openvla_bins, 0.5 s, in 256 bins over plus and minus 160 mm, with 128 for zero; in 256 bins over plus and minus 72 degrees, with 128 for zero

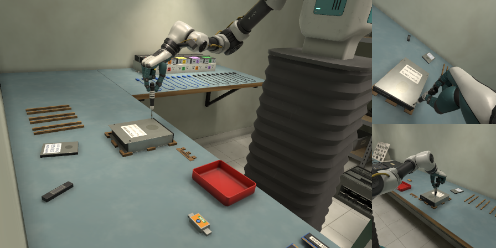R -120 -128 944, -14 94 32, -81 8 -58, 2, tips 21 36 123, 16 61 125, 7 45 63, -10 43 57, -20 38 54. Base. Camera 1226, 9 -91 -40

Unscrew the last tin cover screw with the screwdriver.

126 129 126 135 67 102 0 128 128 128 128 128 128 128 128 128 128 128 128 128 128 128 128 128 128
